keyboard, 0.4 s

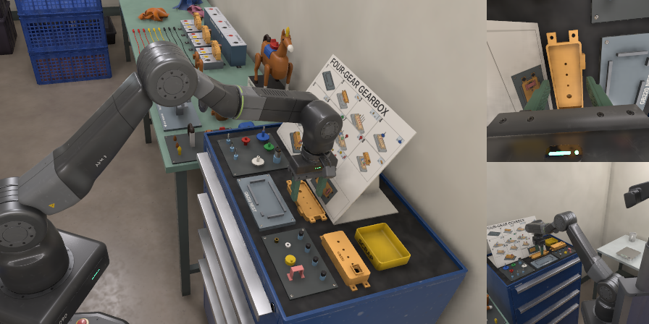R 211 736 808, 0 100 0, -95 0 -31, 61. Base. Camera 771, 4 62 78, 100 -6 0

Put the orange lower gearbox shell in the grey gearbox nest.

> f10
